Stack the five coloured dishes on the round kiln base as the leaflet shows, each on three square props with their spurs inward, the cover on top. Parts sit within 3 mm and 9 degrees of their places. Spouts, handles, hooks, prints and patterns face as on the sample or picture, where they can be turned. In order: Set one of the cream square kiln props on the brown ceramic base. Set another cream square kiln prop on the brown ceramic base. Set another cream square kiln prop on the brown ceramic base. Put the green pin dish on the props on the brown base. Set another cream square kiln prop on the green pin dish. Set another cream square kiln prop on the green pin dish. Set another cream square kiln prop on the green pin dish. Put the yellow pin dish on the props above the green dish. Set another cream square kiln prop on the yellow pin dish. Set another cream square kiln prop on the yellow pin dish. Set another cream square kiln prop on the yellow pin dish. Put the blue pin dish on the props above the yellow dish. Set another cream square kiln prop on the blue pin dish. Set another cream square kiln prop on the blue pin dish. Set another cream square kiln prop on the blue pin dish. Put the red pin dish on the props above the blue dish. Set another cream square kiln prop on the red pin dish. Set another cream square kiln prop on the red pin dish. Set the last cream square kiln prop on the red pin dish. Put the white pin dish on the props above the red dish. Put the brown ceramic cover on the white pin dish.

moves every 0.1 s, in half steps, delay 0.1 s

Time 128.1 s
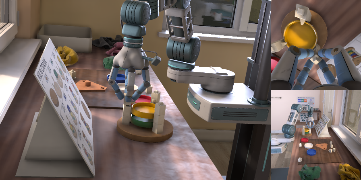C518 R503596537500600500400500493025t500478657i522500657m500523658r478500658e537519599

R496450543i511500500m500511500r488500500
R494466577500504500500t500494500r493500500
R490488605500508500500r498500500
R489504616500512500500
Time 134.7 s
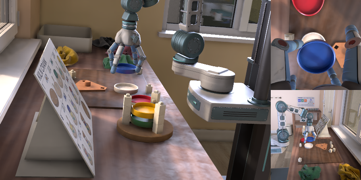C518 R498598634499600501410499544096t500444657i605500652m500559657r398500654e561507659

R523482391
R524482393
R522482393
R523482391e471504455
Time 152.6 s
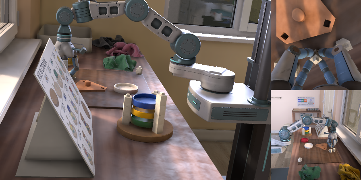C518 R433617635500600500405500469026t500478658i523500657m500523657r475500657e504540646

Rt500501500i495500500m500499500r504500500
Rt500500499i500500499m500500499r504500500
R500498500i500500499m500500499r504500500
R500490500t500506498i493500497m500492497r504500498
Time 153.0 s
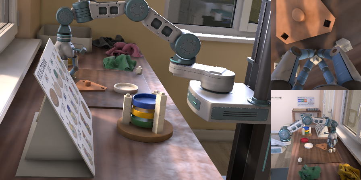C518 R433617635500600500405500469022t500481658i519500658m500521658r479500657e504540646

R500478500t500510497i487500495m500487495r508500496
R502458498i486500495m500487495r509500495
R507442493t500508496e510488499
R528432477500502498500i488500494
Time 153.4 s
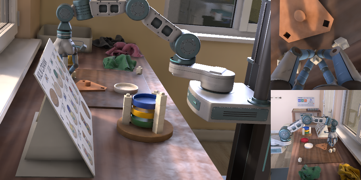C518 R433614635500600500405500469019t500482658i518500658m500520658r480500657e505538646

R550432457500506498500t500508496i487500494m500487494r510500495
R568444439500514500500i488500494m500488495r509500496
R580460430500518500500t500509496i487500493m500486494r510500495
R583470427500522498500t500510495i485500492m500485493r512500494
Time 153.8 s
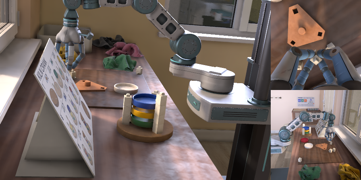C518 R442600627499600500403499474019t500482658i518500658m500520658r480500657e513530644

R585474425500522498500t500511495i484500491m500483492r514500493
R585478425500524498500
R585478425500524498500
R585478423500522498500i484500492r513500493
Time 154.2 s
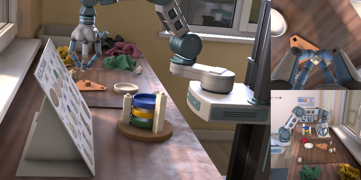C518 R460594611499600500401499490018t500483657i518500658m500520658r481500657e526520641

R585478423500522498500
R585476425500522498500
R583476426500522500500
R585476423500522500500
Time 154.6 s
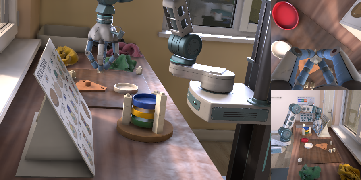C518 R478589596500600500400500506018t500483657i518500658m500520658r481500657e536514637

R585478423500524498500e529492487
R583478425500524498500e523498486
R583476427498522498500e522494482
R585476425498522498500e520494478
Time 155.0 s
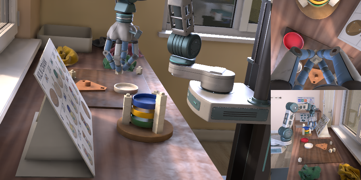C518 R494585582500600501402499521018t500483657i518500658m500520658r481500657e543512634

R583478425500522500500
R581478428500522500500
R579482428500518498500
R568490439500512498500
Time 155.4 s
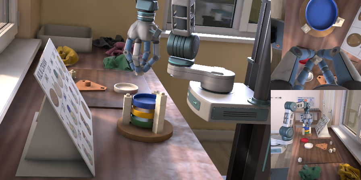C518 R514580564499600500408499538018t500483657i518500658m500520658r481500657e548511628

R556498452
R535506468t500509496i486500493m501486493r511500495
R518510482t500507497i488500494m501488494r509500496
R508508495m501488494
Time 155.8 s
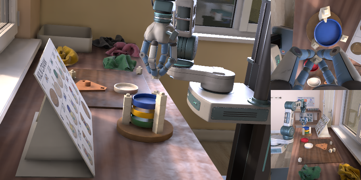C518 R525579554500600500410500543018t500483657i518500658m500520658r481500657e549511622

Rm501488495
Rm501488495
R498500500
hold
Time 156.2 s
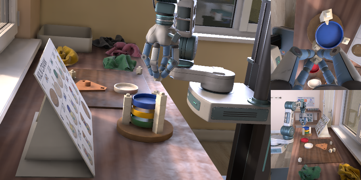C518 R527580553500600500410500543019t500482658i518500658m500520658r480500657e549511621

Rm501488495
Rm501488495
R500504500500502500500m501488495
R500512500m501488494
R500524498m501488494
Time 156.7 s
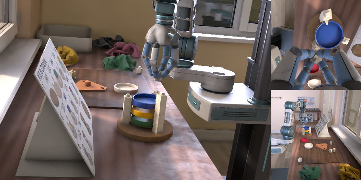C518 R526580553500600500410500543019t500482658i518500658m500520658r480500657e549511621

R500532498m501488494
R502532500m501488495
R502526500m501488495
R500520500m501488495
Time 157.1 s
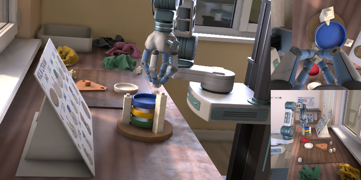C518 R526586553500600500410500544019t500482658i518500658m500520658r480500657e549512620

R500516500m501488494
R500514500m501488494
R500512500m502488494
R500506500m502488495
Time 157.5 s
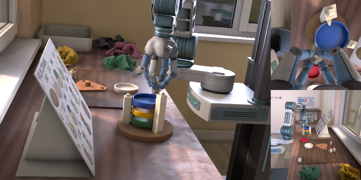C518 R526590553500600500410500544019t500482658i518500658m500520658r480500657e549512620

Rm502488495
Rm502488495
Rm502488495
Rm502488495
Rt500504498i494500497m501494497r505500498
R500498500t500499500i499500500m500500499r501500500
R500494500t500498500i502500500m500502500r498500500
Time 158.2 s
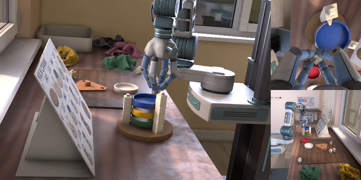C518 R526591553500600500410500544020t500482658i519500658m500520658r480500657e549512620

R500486500t500496500i504500500m500504500r496500500
R496470502t500489500i511500500m500510500r489500500
R491452507t500484500i516500499m500514500r484500500
R470452521t500488499i512500499m500511499r489500500
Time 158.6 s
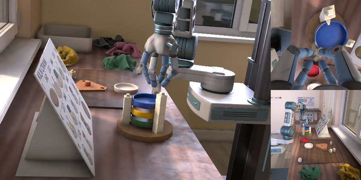C518 R526587553500600500410500544029t500477658i523500658m500525658r476500657e549512620

R440472540500496500500t500494500m500506500r495500500
R417494554500492500500i502500500
R410512561500486500500
R410522561500484500500
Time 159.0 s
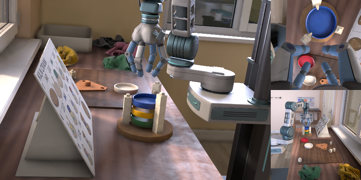C518 R513581562500600500408500540052t500465658i535500657m500535658r465500657e547511625

R410526561500482500500
R409526559500482502500
R409526559500484502500
R409526559500484502500
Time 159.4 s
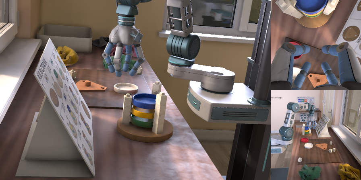C518 R494587574500600500404500528052t500465658i535500657m500536658r465500657e541513629

R409526559500482502500
R409526559500482502500e455526510
R410526561500482500500
R410526561500482500500
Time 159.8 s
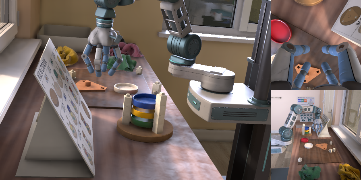C518 R475592587500600500401500515052t500465658i535500657m500536658r465500657e532517631

R409526559500482502500
R411526559500484502500
R409526559500484502500
R409526557500482502500
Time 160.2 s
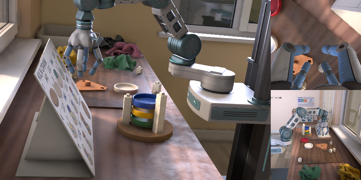C518 R458597598501600500400501504052t500465658i535500657m500536658r465500657e521524632

R411528557500484502500
R421530552500488502500
R434530543500492502500
R453528529
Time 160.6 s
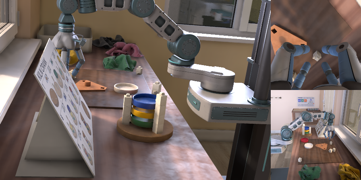C518 R438604611501600500400501492052t500465658i535500657m500536658r465500657e508534633

R474524517
R488516505
hold
R500500498
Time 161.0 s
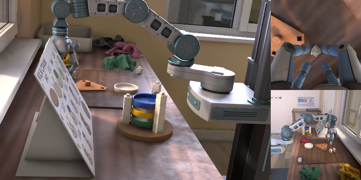C518 R433608615500600500400500491052t500465658i535500657m500536658r465500657e502540634

hold
hold
R500510500t500506500i495500500m500494500r504500500
R500520500500498500500
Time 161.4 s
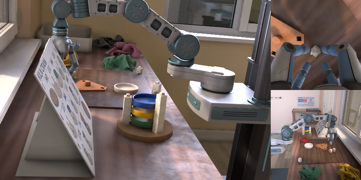C518 R433608615500600500400500491052t500465658i535500657m500535658r465500657e503539633

R500532502t500506500i495500500m500494500r505500500
R500538502t500506499i495500500m500494499r504500500
R500534500t500506500i495500500m500494500r504500500e496516504
R502524500t500506500i495500500m500495500r504500500
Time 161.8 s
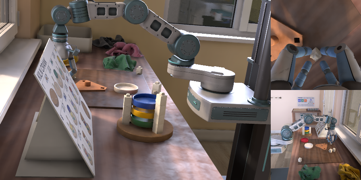C518 R433615615500600500400500490036t500473657i529500657m500528657r471500657e502541634

R500512500t500505500i495500500m500495500r504500500
Rt500506500i495500500m500495500r504500500
Rt500505500i495500500m500495500r504500500
Rt500505500i495500500m500495500r504500500
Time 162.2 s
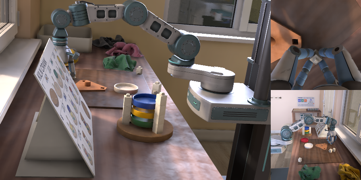C518 R433617615500600500400500490024t500479658i524500657m500523658r475500657e502543634

Rt500501500i495500500m500499500r504500500
Ri495500500r505500500
Rt500500499i500500499
Rt500504498i497500498m500495498r502500499
R500492500t500508497i491500496m500489496r507500497
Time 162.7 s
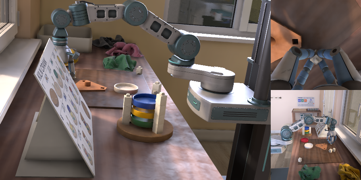C518 R433617615500600500400500490022t500481658i519500658m500522658r479500658e502542634

R502480500t500509496i487500495m500486494r510500495
R502460500i488500495m500487494
R504444496
R520432478500506500500
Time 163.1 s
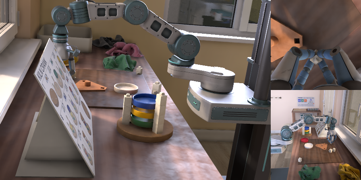C518 R433615615500600500400500490019t500483658i518500657m500520658r480500657e502541634

R538430458500514500500
R549444445500524500500
R551462443500534498500
R549474445500538498500t500509496i487500493m500485493r512500494
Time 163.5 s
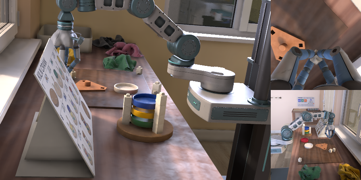C518 R440600607499600500400499500019t500483657i518500657m500520658r480500657e508533631

R551478445500538498500t500510495i485500492m500484492r513500493
R551480445500538500500m500483492r514500493e531480485
R551482443500536500500
R551482445500538498500
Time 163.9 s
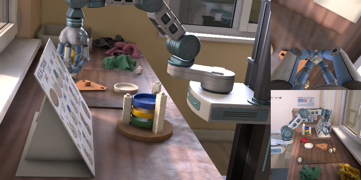C518 R450595596499600500404500528018t500483657i518500657m500520658r481500657e515527627

R553480443500538498500
R551482443500538500500
R551482443500538500500
R551482445500538498500
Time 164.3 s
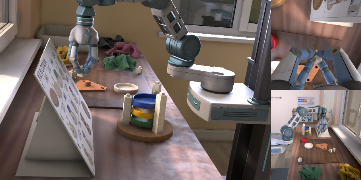C518 R460592585500600500413500550018t500483657i518500657m500520658r481500657e522523623

R551480443500536498500
R551482445500536500500
R551482443500538500500
R551482443500538500500
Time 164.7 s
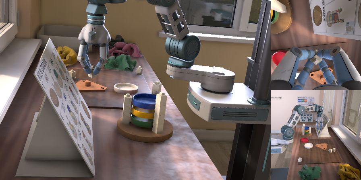C518 R470588573500600500430500571018t500483657i518500657m500520658r481500657e527520618

R551482445500538500500
R551480445500538500500
R551480445500538498500
R551482443500538498500
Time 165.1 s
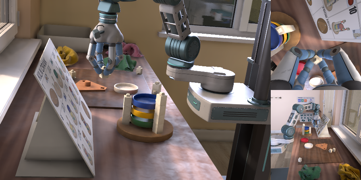C518 R482583560500600500455500589018t500483657i518500657m500520658r481500657e532518613

R551482443500536500500
R554482440500536500500e517502470
R554484440500534500500e515504468
R549490445500524500500e515504468
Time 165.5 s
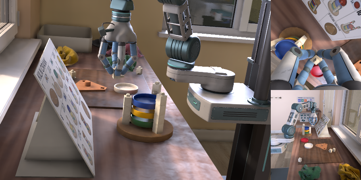C518 R492580549500600500477500597018t500483657i518500657m500520658r481500657e535517606

R543496452500512500500
R529506467
R514510483t500507497i489500495m501487494r509500495
R506508495m501487494
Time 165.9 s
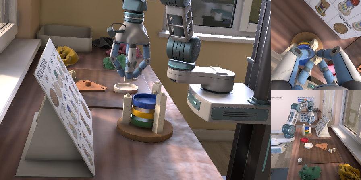C518 R502579538500600500492500600018t500483657i518500657m500520658r481500657e538518600

Rm501487494
Rt500507497m501487494
hold
R500500500
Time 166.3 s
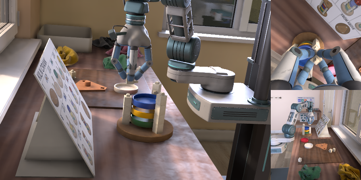C518 R503580537500600500492500600019t500483657i518500657m500520658r480500656e538518600

R500502500
R500508500
R498518498500502500500
R496528498
R498532498
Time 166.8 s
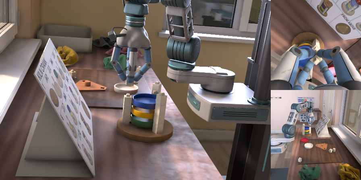C518 R503582537500600500493500600019t500483657i518500657m500520658r480500656e538518600

R500528498
R500522500
R500518500
R500514502
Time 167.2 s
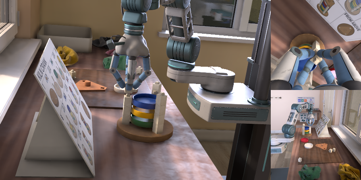C518 R502588537500600500493500600019t500483657i518500657m500520658r480500656e537519599

R500512500
R498508500
R500504500
hold
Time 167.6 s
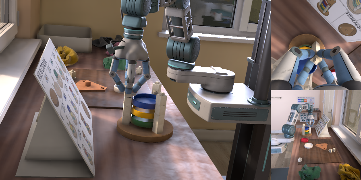C518 R502590537500600500493500600019t500483657i518500657m500520658r480500656e537519599

hold
Rm501487494r509500496
Rt500505498i491500496m501490496r507500497
R500498500t500502499i497500499m500497499r502500499
R500496500t500499500i501500500m500501500r499500500
R500486500t500497500i503500500m500503500r497500500
